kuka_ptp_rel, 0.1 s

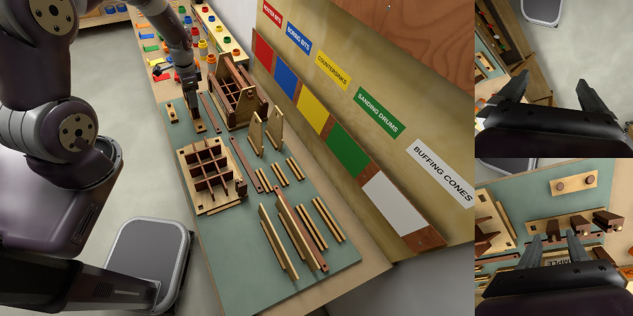R joints 10 31 49 68 0 33 50, 474 -263 117, 0 0 -100, 87 50 0, 48. L joints -3 12 7 122 0 39 3, 375 174 301, 0 0 -100, 0 100 0, 94. Torso joints 815. Base. Camera -134 -513 679, 55 7 -83, 13 -99 0

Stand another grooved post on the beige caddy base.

R: PTP_REL {A1 -0.02, A2 1.31, A3 0.17, A4 -0.70, A5 0.00, A6 -0.77, A7 0.02}
